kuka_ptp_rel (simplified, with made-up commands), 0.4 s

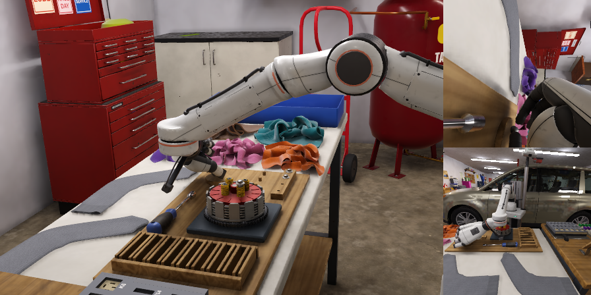R joints -15 62 57 -92 78 26, 830 -31 35, -19 -77 -61, 96 -27 4, 6, tips 24 47 155, 25 87 156, 9 62 106, -14 57 94, -30 55 85. Torso joints 453. Base. Camera 11 933 506, 61 -74 -30, -78 -63 -4

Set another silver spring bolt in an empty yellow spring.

PTP_REL {A1 0.20, A2 -0.07, A3 0.46, A4 -0.11, A5 -0.36, A6 0.47}
GRIP(6.4)
